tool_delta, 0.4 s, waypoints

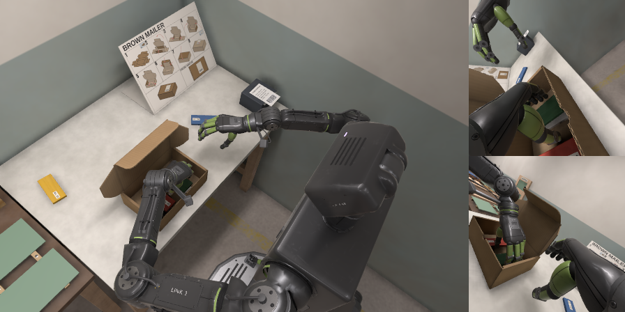R 42 938 675, -49 87 -8, -87 -49 2, 77, tips 15 1 125, 21 93 126, 4 92 125, -13 93 122, -28 94 107. L -63 1047 559, -12 99 11, -57 2 -82, 76, tips 15 -2 125, 21 -93 125, 4 -93 125, -13 -94 121, -27 -93 108. Base. Camera 1883, 11 83 55, 99 -13 0

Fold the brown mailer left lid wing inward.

R500500501500500499501t500500500i500500500m500500500r500500500l500500500 L499499423501499499501t500501500i500500500m500501500r500500500l500499499 B500500500
